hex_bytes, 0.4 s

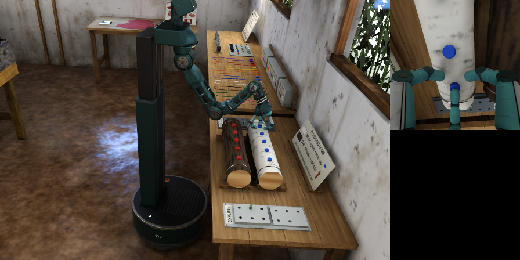R 412 924 1589, 1 100 1, -79 0 62, 39, tips 0 -30 136, 25 14 136, -22 13 136. Base. Camera 1063, 2 51 86, 100 -5 0

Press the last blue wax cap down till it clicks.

5ED9255828028076D1AD08008008008008008008667C37B4800800800
